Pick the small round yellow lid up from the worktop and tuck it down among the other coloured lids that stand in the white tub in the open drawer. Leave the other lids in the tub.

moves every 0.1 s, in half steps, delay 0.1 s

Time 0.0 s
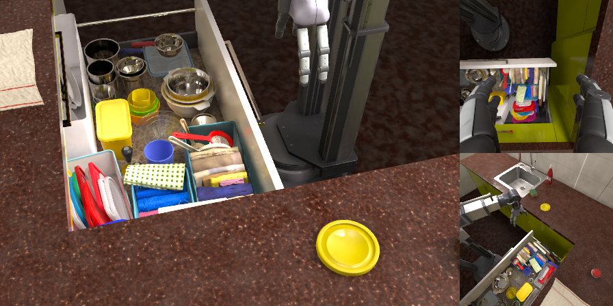C549 R538665460500600500525500403126t518426647i518574647m482574647r482426647e541603485

hold
R502500482494492502500t500502500i500499500m500499500r500501500
R504498453485480503500t500505502i500493503m500493503r500507503
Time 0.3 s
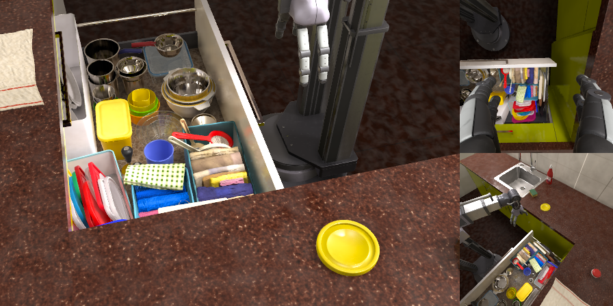C549 R538665460500600500525500403126t518426647i518574647m482574647r482426647e541603485

R507496422476468504500t500502500i500498500m500498500r500502500
R508492399467458508500t500502501i500497501m500497501r500503501
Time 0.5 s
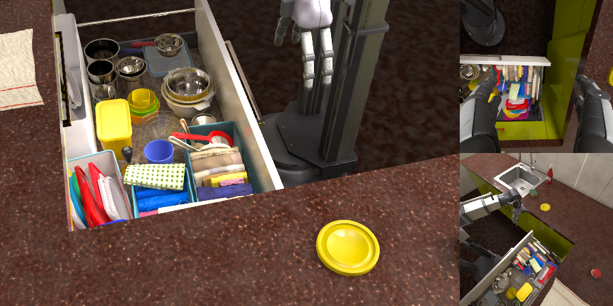C549 R539665451499600491537492408124t518430648i518570648m482570648r482430648e542603482

R512486387462454512500t500504501i500493502m500493502r500507502
R515480385461452515500t500499499i500502499m500502499r500498499
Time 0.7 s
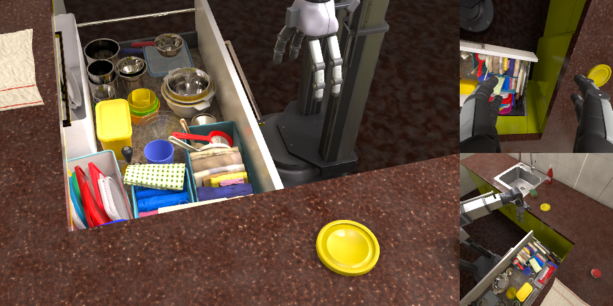C549 R540663439497597477553482417122t518430648i518569648m482569648r482431648e544603478

R517474388464452518500t500502500i500497501m500497501r500503501
R519468387462452522500t500498499i500503498m500503498r500497498
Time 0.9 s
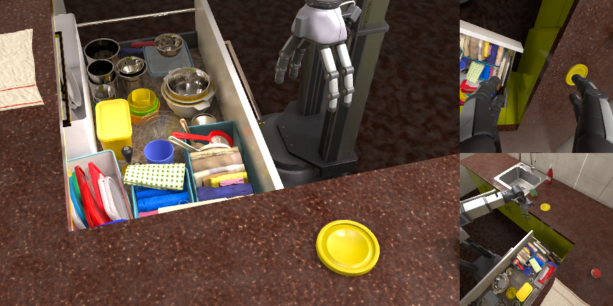C549 R541661430497595468563477426121t518431648i518568648m482568648r482432648e545603476

R519462387460454523500t500502500i500498500m500498500r500502500
R521458390459456526500t500506501i500493501m500493501r500507501
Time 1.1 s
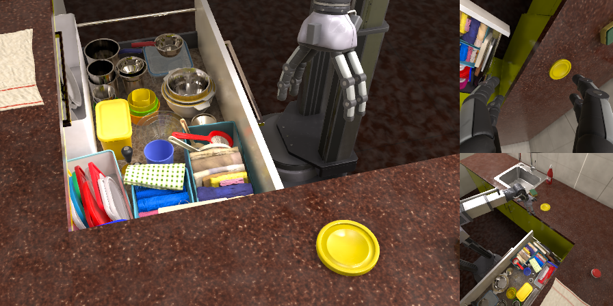C549 R543658418496589455577473442121t518431647i518568648m482568648r482432648e547603472

R525454395460456530500t500499499i500502499m500502499r500498499
R527448398460458533500
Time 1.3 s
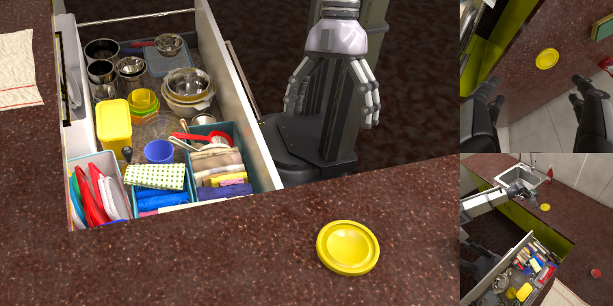C549 R546652404497579439589475463114t518434648i518564649m482564649r482436649e550603466

R528442400458460534500
R529436405459464536500
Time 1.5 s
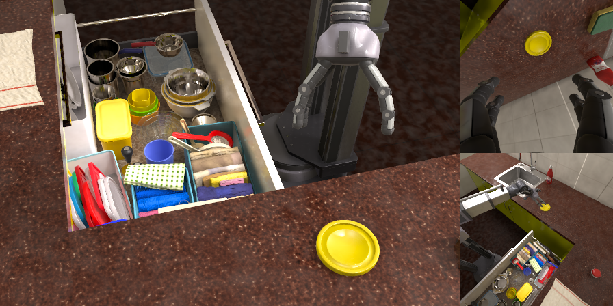C549 R549648395497572431595481476121t518431647i518568647m482568647r482432647e551603464

R527442420464470532500
R524452440472478527500
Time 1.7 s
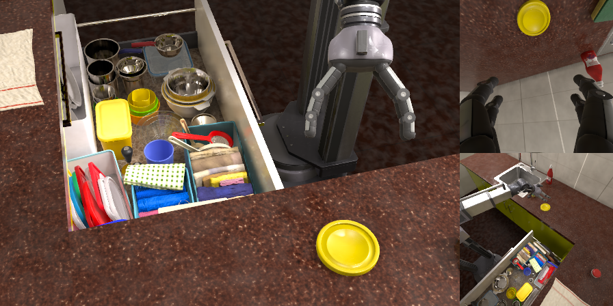C549 R552641385498561421599491490123t518430646i518569647m482569647r482431647e553603460

R512468465483486517500
R505484487
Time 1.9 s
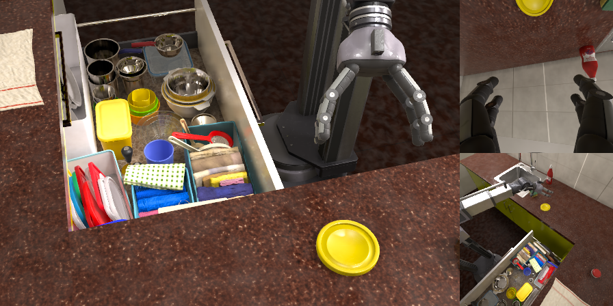C549 R554636379499553415600500498123t518430646i518570647m482570647r482430647e555603456

hold
hold
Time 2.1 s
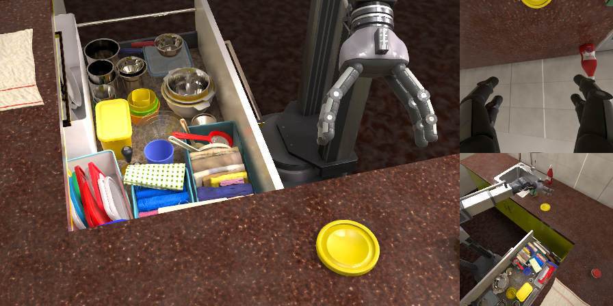C549 R554635379499552415600500499123t518430646i518570647m482570647r482430647e555603456

R500500500500500500500
R500502500
R500510500e500510500
R500522500e500522500
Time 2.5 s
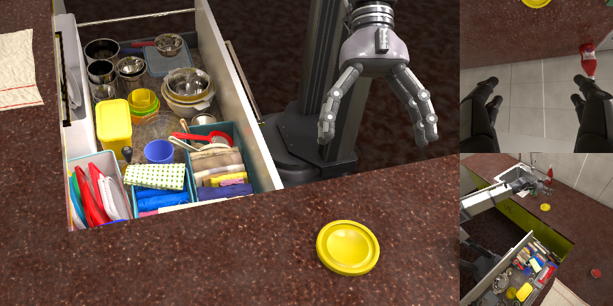C549 R554636379499552415600500499123t518430646i518570647m482570647r482430647e555604456

R500532500e500534500
R500542500e500538500
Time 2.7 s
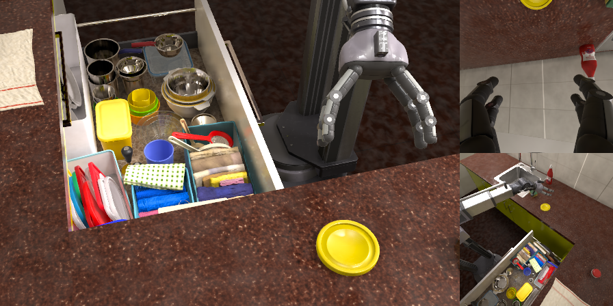C549 R554637379499552415600500499123t518430646i518570647m482570647r482430647e555605456

R500550500e500544497
R500560500e501546494
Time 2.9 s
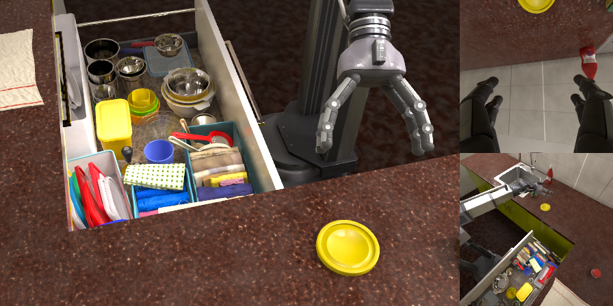C549 R554642379499552415600500499123t518430646i518570647m482570647r482430647e555609456

R500558500e499546496
R500556500e500546497
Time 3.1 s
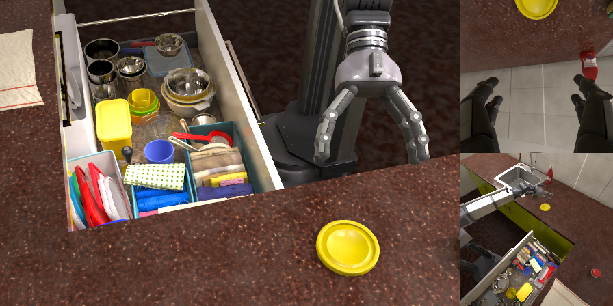C549 R554649379499554416600500499123t518430646i518570647m482570647r482430647e555617456

R500552500e500546500
R500550500e500546500
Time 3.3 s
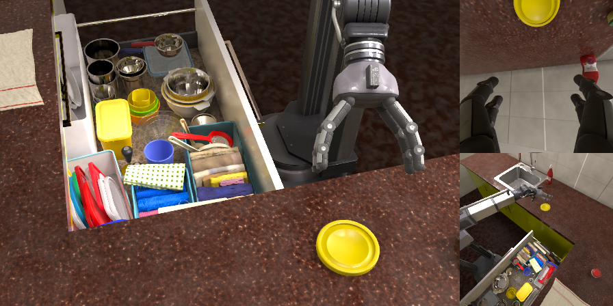C549 R554653379499554416600500499123t518430646i518570647m482570647r482430647e555620456

R500552500e500546500
R500554500e500546497
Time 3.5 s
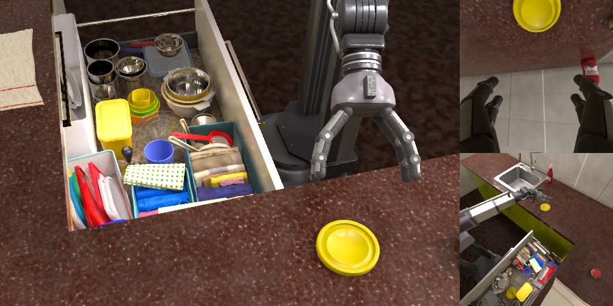C549 R554659379499554416600500499123t518430646i518570647m482570647r482430647e555627456

R500554500e499546498
R500550500e500546500
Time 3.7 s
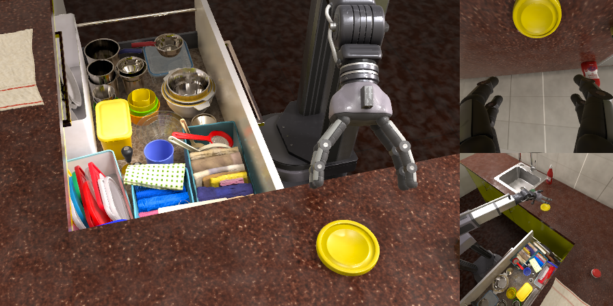C549 R554663379499554416600500499123t518430646i518570647m482570647r482430647e555630456

R500550500e500546500
R500552500e500546500
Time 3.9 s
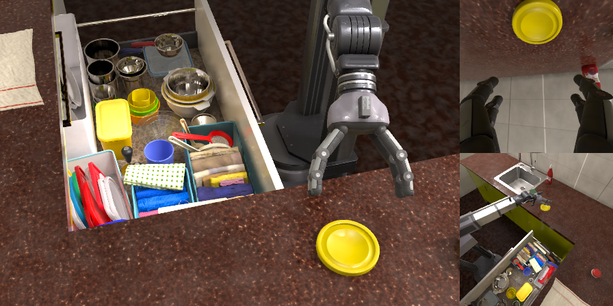C549 R554667379499554416600500499123t518430646i518570647m482570647r482430647e555634456

R500554500e500546497
R500552500e500546500
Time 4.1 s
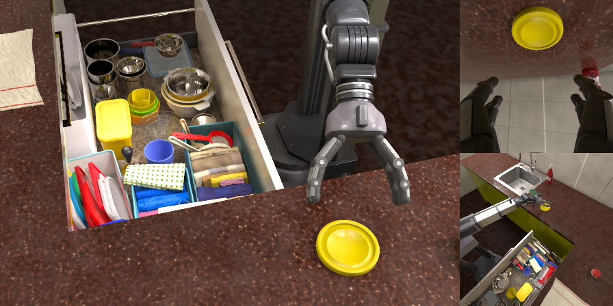C549 R554674379499554416600500499123t518430646i518570647m482570647r482430647e555642456

R500552500e499546498
R500550500e500546500
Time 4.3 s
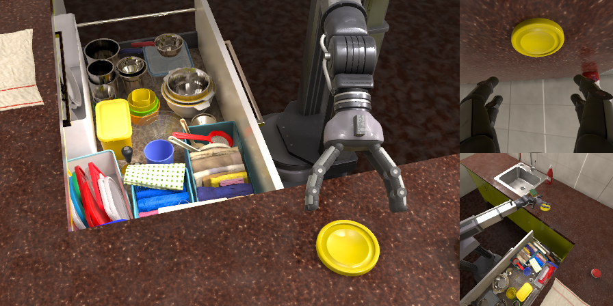C549 R554679379499554416600500499123t518430646i518570647m482570647r482430647e555647456

R500552500e500546500
R500548500e500546500
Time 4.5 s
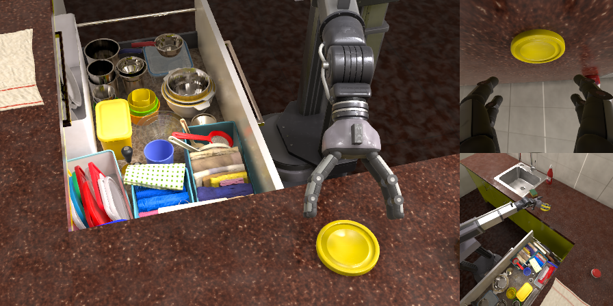C549 R554684379499553416600500499123t518430646i518570647m482570647r482430647e555652456

R500540500e501546504
R500528500e501534504
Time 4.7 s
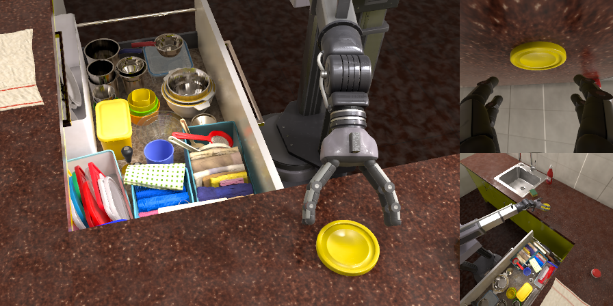C549 R554687379499553415600500499123t518430646i518570647m482570647r482430647e555655456

R500516500e501518502
hold
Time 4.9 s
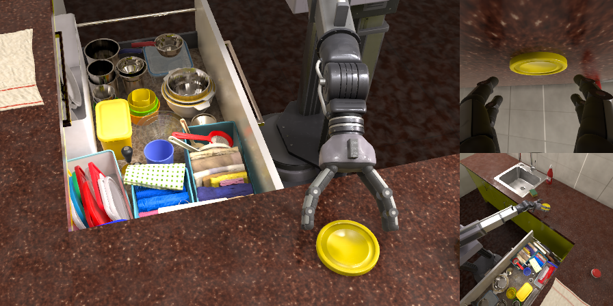C549 R554691379499552415600500499123t518430646i518570647m482570647r482430647e555659456

hold
hold
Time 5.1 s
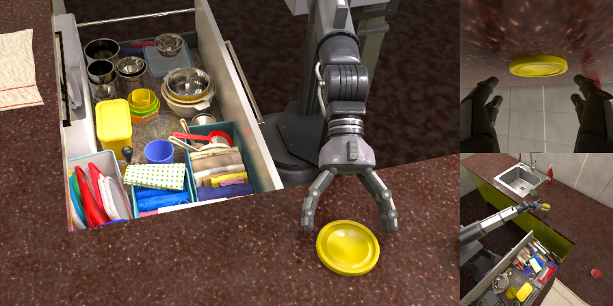C549 R554691379499552415600500499123t518430646i518570647m482570647r482430647e555659456

hold
R499500498
R501502494502502499500
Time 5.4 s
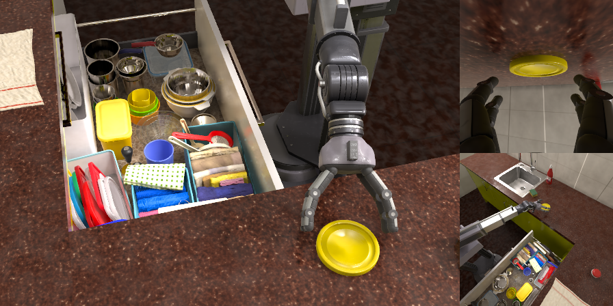C549 R554691379499552415600500499123t518430646i518570647m482570647r482430647e555659456

R501504492
R503504491503500500500
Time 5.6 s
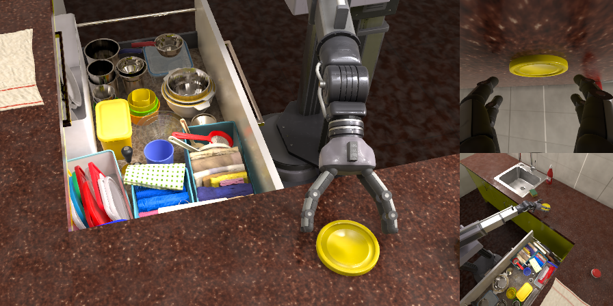C549 R554691378499553415600500498123t518430646i518570647m482570647r482430647e555659456

R501504492503500500500
R501506492503500500500
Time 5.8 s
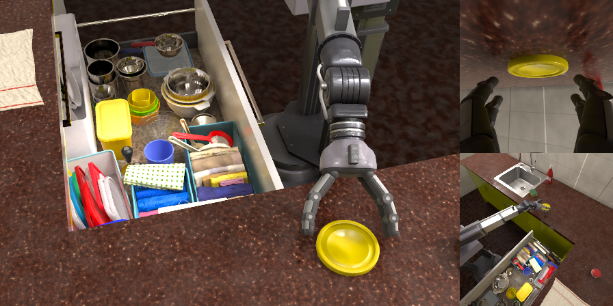C549 R555692377499553416600500498123t518430646i518570647m482570647r482430647e556659454

R501506492503500500500
R501506492504500499500
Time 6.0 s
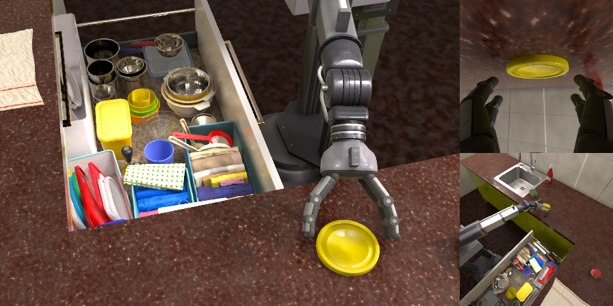C549 R555693376498554416600500498123t518430646i518570647m482570647r482430647e556659453

R501506492
R503508493504500499500
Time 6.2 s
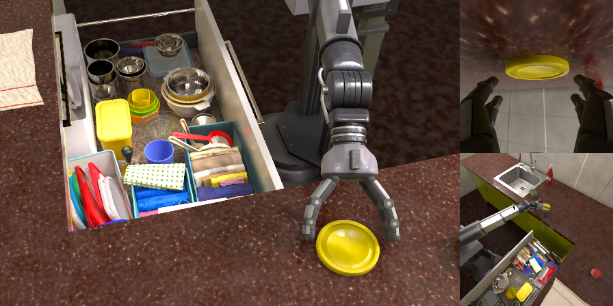C549 R555693375499555417600500498123t518430646i518570647m482570647r482430647e556659452

R501508494504500499500
R500510497506500501500
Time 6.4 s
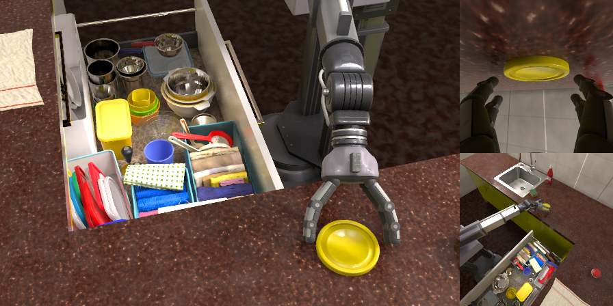C549 R555694375499557418600500498123t518430646i518570647m482570647r482430647e556659450

R500510497506500501500
R502510499507500500500
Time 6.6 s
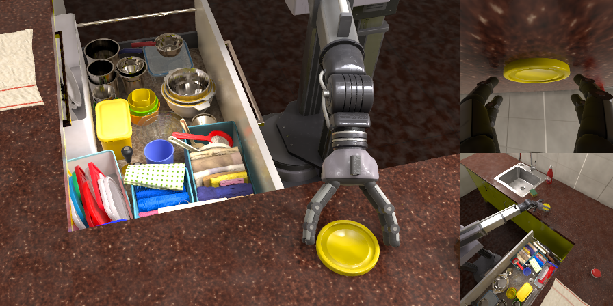C549 R555695374498559419600500498123t518430646i518570647m482570647r482430647e556659449

R499510498506500498500
R499510498506500498500
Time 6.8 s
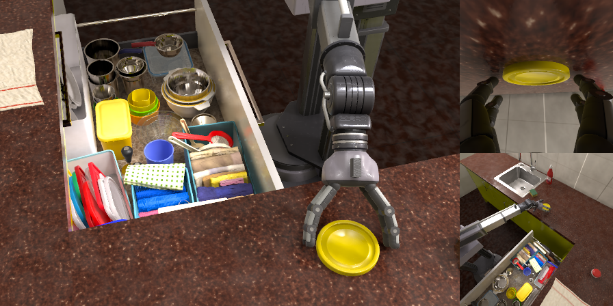C549 R555696374499560420600500498123t518430646i518570647m482570647r482430647e556659449

R499508498506500501500
R500500500500500500500
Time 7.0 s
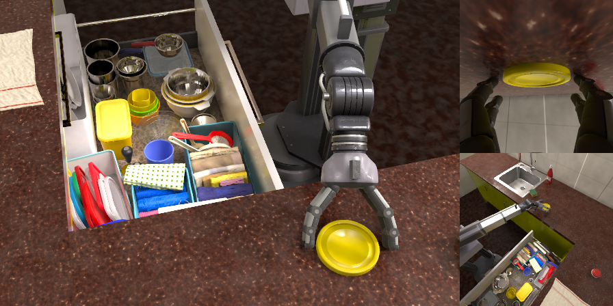C549 R555697374499562421600499498124t518430646i518570647m482570647r482430647e556659447

hold
hold
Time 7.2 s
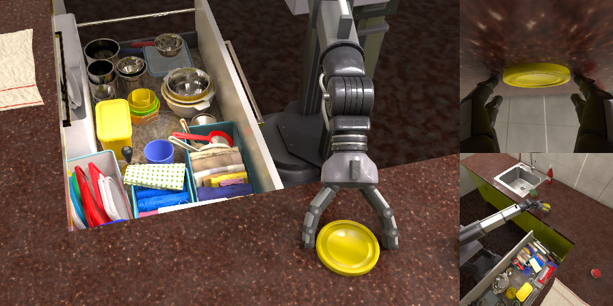C549 R555697374499561421600499498124t518430646i518570647m482570647r482430647e556659447

hold
Rt501500500
Ri500501499
Rt501503501i500499500m500499500r500501500
Rt500509501i500493500m500493500r500507500
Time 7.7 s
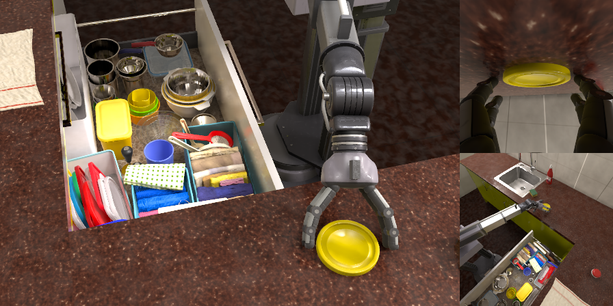C549 R555697374499561421600500498124t518430646i518570646m482569647r482431647e556659448

Rt500513500i500488500m500489499r500511499
Ri500488500m500490499r500511499
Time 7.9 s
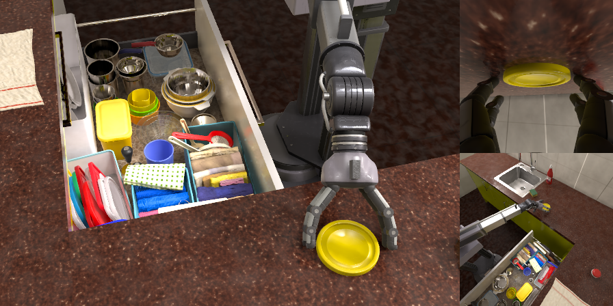C549 R555697374499561421600500498114t518436647i518566646m482563647r482437647e556659448

Rt501508500i500488500m500490499r500510499
Rt501506500i500487500m500488500r500512500
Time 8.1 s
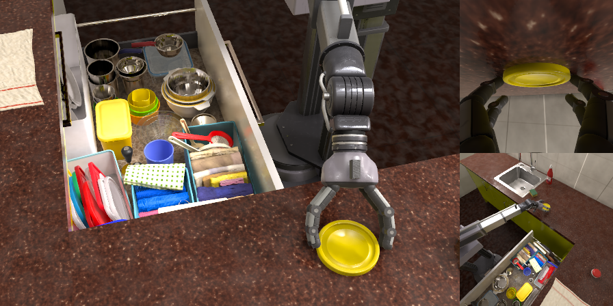C549 R555697374499561421600500498105t518440646i518562646m482558646r482442646e556659448

Rt501495500i500499500m500487500r500513500
Rt500494500i500500501m500487500r500513500
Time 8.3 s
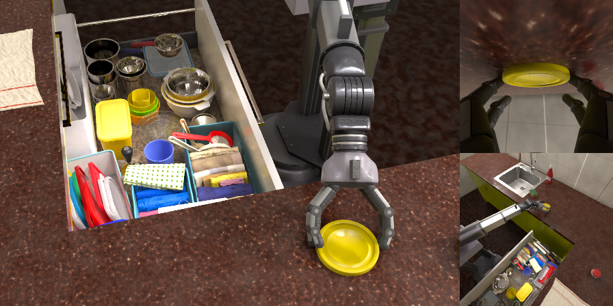C549 R555697374499561421600500498103t518440646i518559646m482549646r482451646e556659448

R500500500m500488500r500512500
Rm500488500r500512500
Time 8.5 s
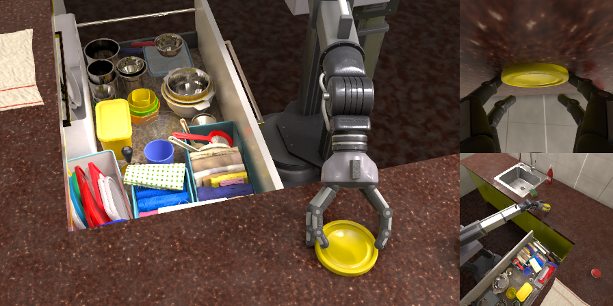C549 R555697374499561421600499498108t518435646i518559646m482542646r482458646e556659448

Rt500499500m500488500r500512500
Rm500488500r500512500
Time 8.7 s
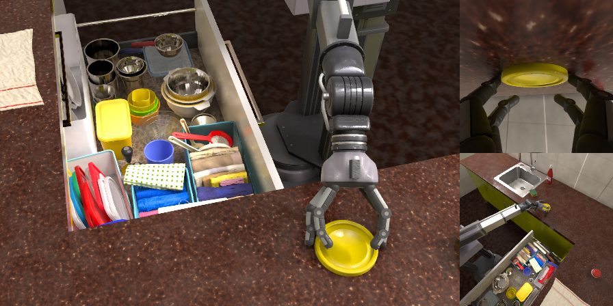C549 R555697374499561421600499498109t518434646i518559647m482537646r482463646e556659448

Rm500488500r500512500
Rm500488500r500512500
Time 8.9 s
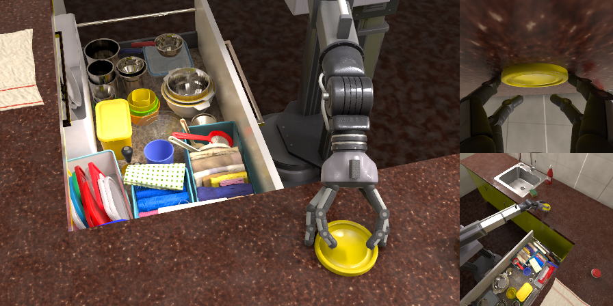C549 R555697374499561421600499498109t518434646i518559647m482530646r482470646e556659448

Rm500488500r500512500
Rt500507501i500498500m500498500r500502500
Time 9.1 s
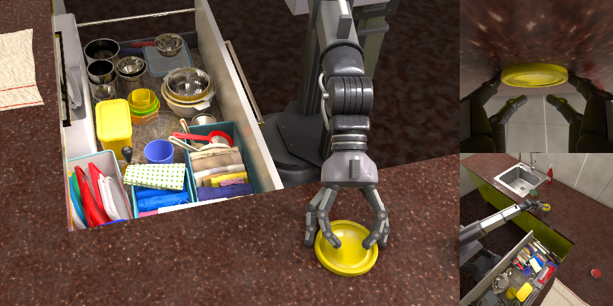C549 R555697374499561421600499498109t518434646i518559647m482523646r482477646e556659448

Rt500518501i500491501m500496499r500504499
Rt500521500i500485501m500493497r500507497
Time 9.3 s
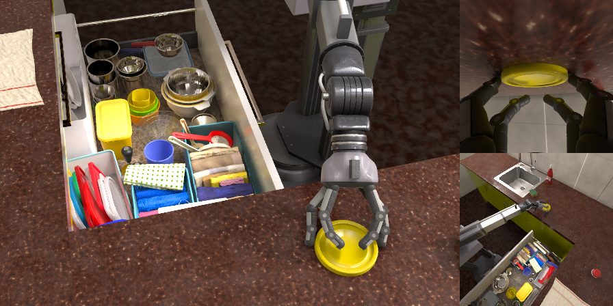C549 R555697374499561421600499498106t518437647i518559646m482520646r482480646e556659448

Ri500484501
Rt501512500i500484501
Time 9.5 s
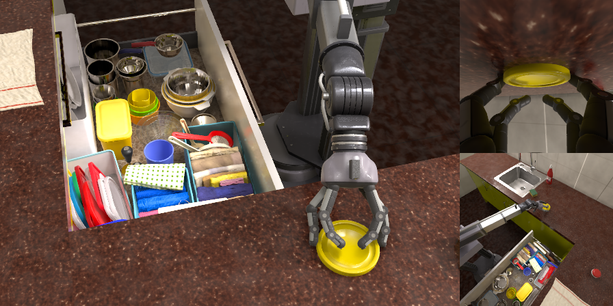C549 R555697374499561421600499498101t518443646i518560646m482516645r482484645e556659448

hold
hold
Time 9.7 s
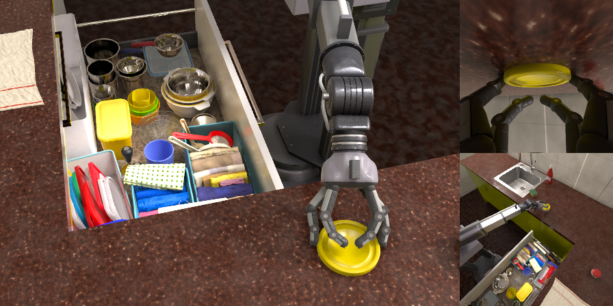C549 R555697374499561421600499498101t518444646i518561646m482513644r482487644e556659448

R494476509486502500500
R485450520470506499500
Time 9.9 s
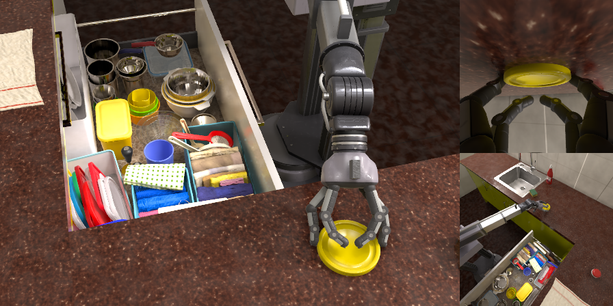C549 R555695375499558419600499498101t519444646i518561646m482513644r482488644e556659450

R459442546468518488500
R433450564471532476500
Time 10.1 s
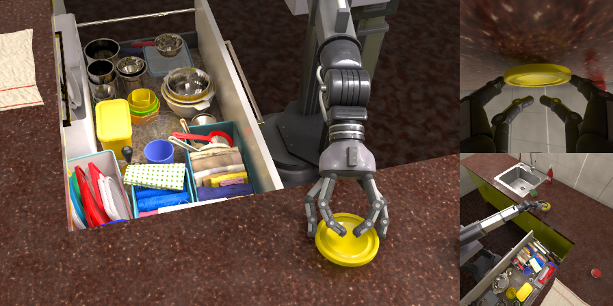C549 R551689379496548412600496493101t519444646i518561646m482513644r482488644e554659457

R420466570478540464500
R420476570482542457500
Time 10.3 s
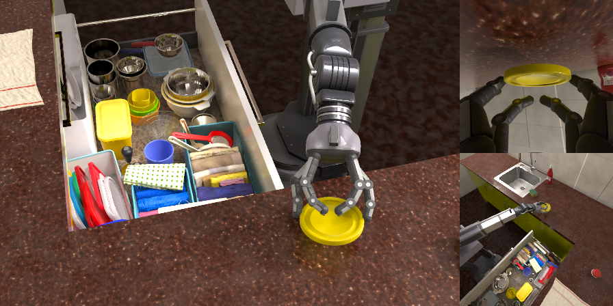C549 R544685384490543410598486483101t519444646i518561646m482513644r482488644e552659462

R420484570483542451500
R420488570483540451500
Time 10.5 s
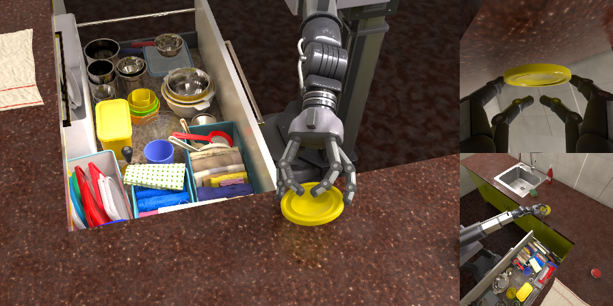C549 R536683391484539410590469470101t519444646i518561646m482513644r482488644e549659470

R422490569483540451500
R421494572483542451500
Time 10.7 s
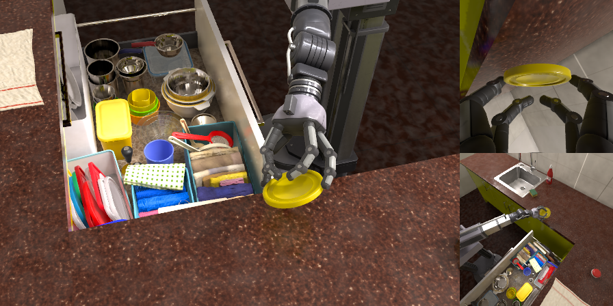C549 R525682401476537410575448459101t519444646i518561646m482513644r482488644e543659481

R423498571484542453500
R424504570484542453500
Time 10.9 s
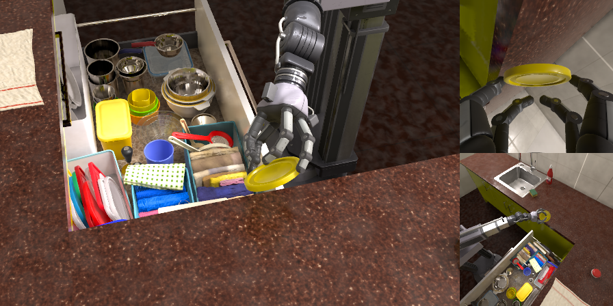C549 R519682406471537412562437454101t519444646i518561646m482513644r482488644e541659484

R426512569486542451500t499511501i501483501
R425518571489542449500i501483501
